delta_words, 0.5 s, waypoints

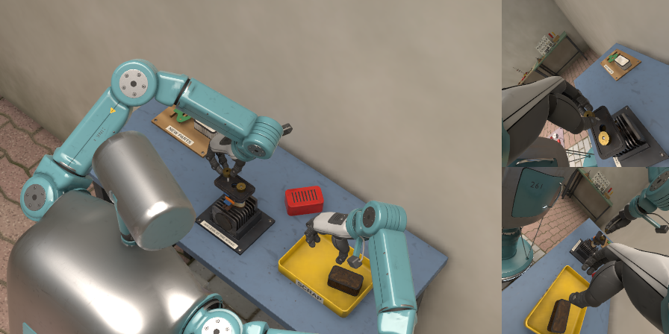R 177 1498 976, 0 100 0, -75 -1 66, 53, tips 15 13 125, 21 81 125, 4 80 126. L -37 1490 1189, 0 100 0, 81 0 -59, 12, tips 14 -31 124, 20 -57 125, 3 -59 126. Base. Camera 1680, 1 78 63, 100 -1 0

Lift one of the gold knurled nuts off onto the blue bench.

R up 1 open 1t500500500i500500500m500500500 L left 15 up 15 away 16 cw 35 close 12t500482494i499511496m501509496 B500500500
